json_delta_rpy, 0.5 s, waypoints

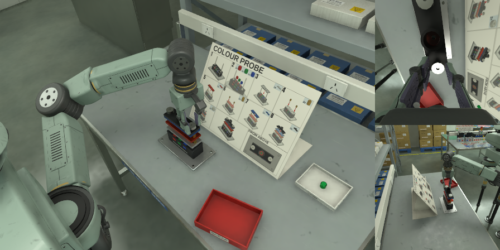R 655 100 163, 0 0 -100, 98 -19 0, 33. Base. Camera 267 -413 820, 41 56 -72, 73 -67 -11

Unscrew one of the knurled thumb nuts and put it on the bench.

{"arm": {"position": {"x": 0.2, "y": 0.4, "z": 0.0}, "rotation": {"roll": 0.0, "pitch": 0.0, "yaw": -69.2}}, "base": {"forward": -0.1, "left": 0.0, "turn_left": 0.0}}
